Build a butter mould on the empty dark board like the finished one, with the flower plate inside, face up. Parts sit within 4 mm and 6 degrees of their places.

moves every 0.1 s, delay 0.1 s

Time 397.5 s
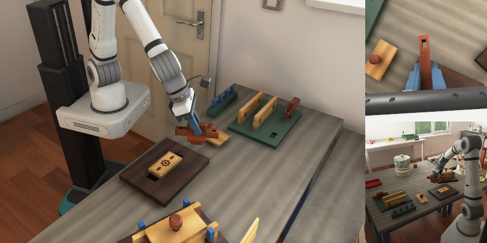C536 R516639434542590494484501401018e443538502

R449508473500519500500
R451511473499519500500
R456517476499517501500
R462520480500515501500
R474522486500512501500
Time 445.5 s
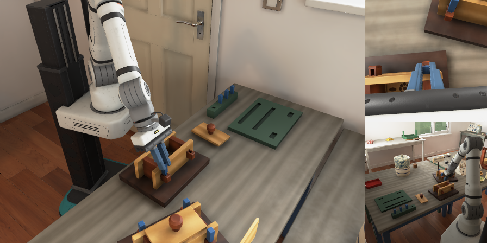C536 R493653409534590475440501420013e441541490

hold
hold
R500500500500500500513
hold
hold
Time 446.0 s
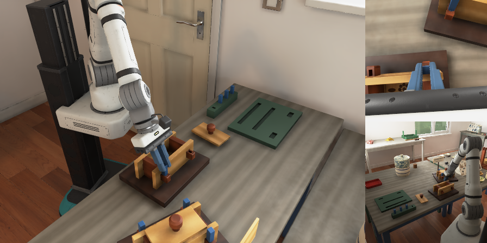C536 R493654409535590475440501420013e442542490

hold
hold
hold
R498494502
R495486505
R492476509
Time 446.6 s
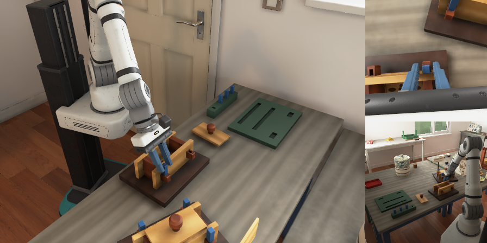C536 R493653410535590475440501420026e442542490

R491471513500500500505
R497470522
R505472533
R514477543500499501500
R520482548
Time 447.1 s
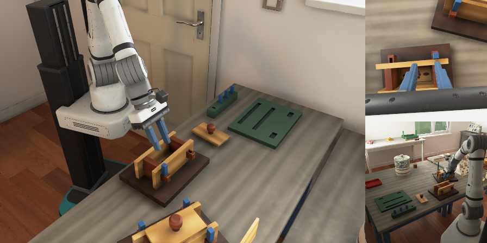C536 R492639421535590475440500420031e436536504

R525488550
R527492550501500501500
R528497551
R529500550
R529502550
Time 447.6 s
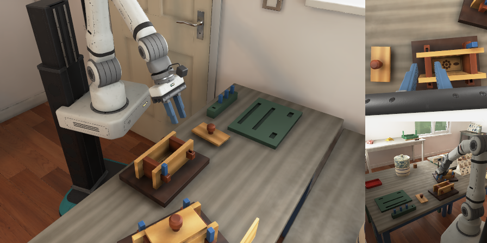C536 R504634446533591475441500420031e432533519

R528504550501500500500
R527506552
R526507552
R525507552501499500500
R524507552
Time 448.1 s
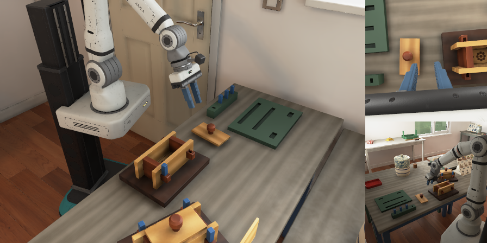C536 R517637472532591476440500420031e430533525

R525508552501499501500
R525509553
R525509552
R524510552502500500500
R525511552
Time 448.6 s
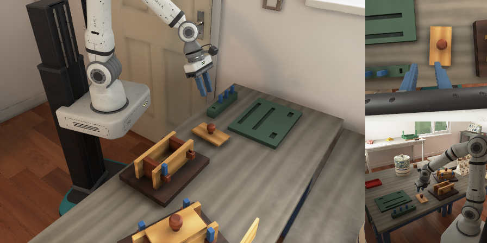C536 R529641498531592476441499419031e434533526

R525514551
R525517548501500501500
R523520543
R519522533
R514521522501499500500
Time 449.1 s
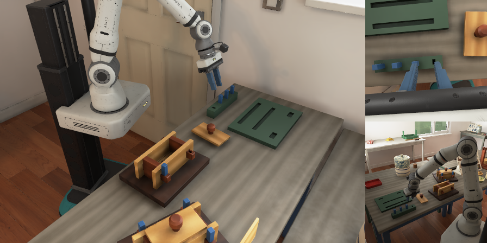C536 R540649522530593477441500419031e448535529

R508516511
R504511504
hold
hold
hold
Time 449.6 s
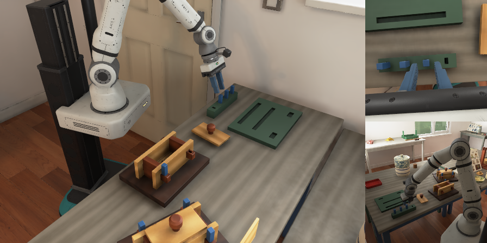C536 R543655526530593478441500419031e456538531

R501505499
R503510498500500500495
R505515496
R506516496
R504513497
R503509498
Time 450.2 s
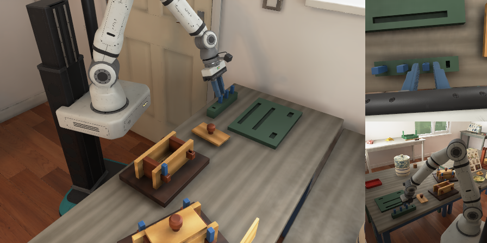C536 R545660525530593478441500419026e461539531

hold
hold
hold
R499499500500500500474
R500500500
R500500500
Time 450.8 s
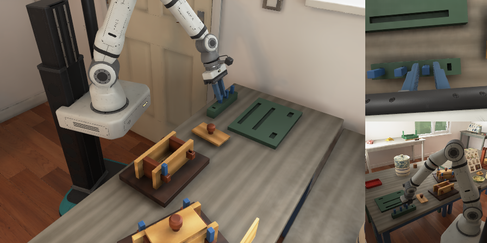C536 R545662524530593478441500419026e463540531

hold
hold
hold
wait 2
R500493500
R500484500
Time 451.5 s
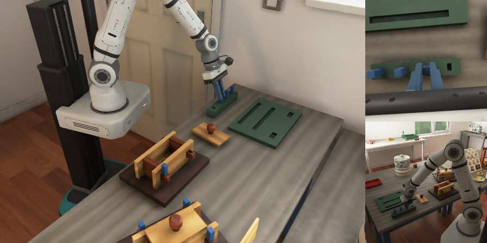C536 R545662524530593478441500419013e463540531

R499469500
R498459499
R495454493
R489456485
R480462474
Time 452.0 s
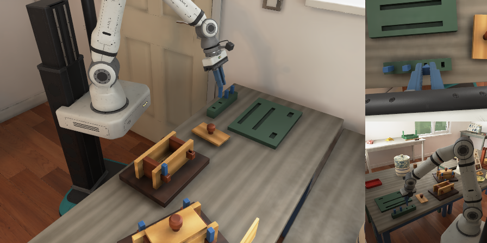C536 R544645523531593478441500419013e452536530

R473468465
R468476458
R466481455
R465486454
R465489453
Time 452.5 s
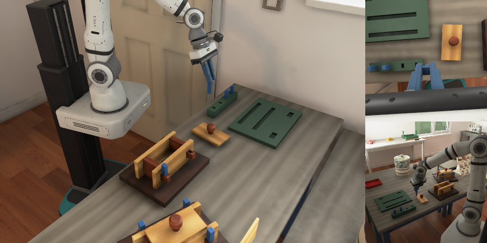C536 R530631504531593479442501419013e432533527

R464493452
R464494452
R464495452
R464497452
R463498451
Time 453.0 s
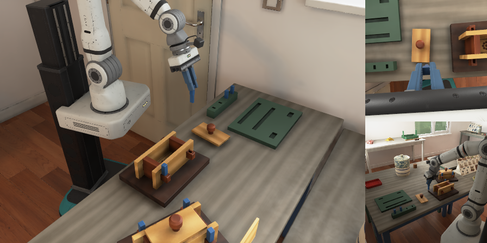C536 R512628480531593479442501419013e420533530

R463499451
R464499451
R464500451
R464501451499501501500
R463503451
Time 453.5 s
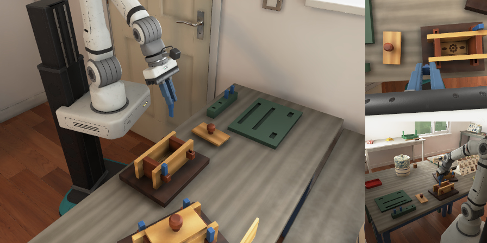C536 R495627455531593479442501419013e421533532

R464506451
R465508451500501500500
R467511455
R470514460
R478518470
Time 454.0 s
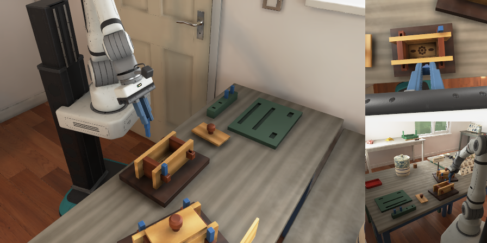C536 R478630432531592478441501419013e427533523

R485519479
R493515489
R497510496
R499506499
R500503500
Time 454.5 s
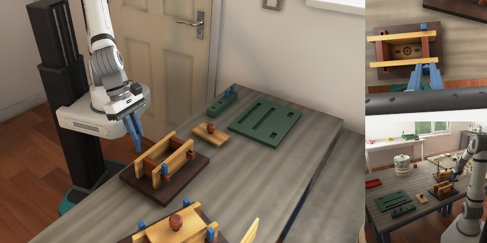C536 R472638425531592478441501420013e429534513

hold
hold
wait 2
R500505500
R500511501
R500516501499500500500
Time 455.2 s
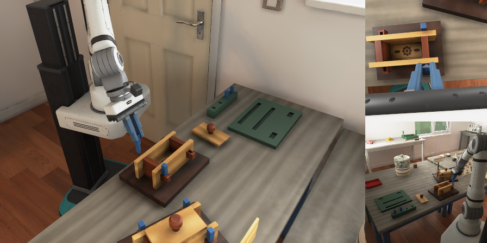C536 R472638425531592478441500420013e429534512

R501516500
R500514500
R500512500
R500512500
R500515500
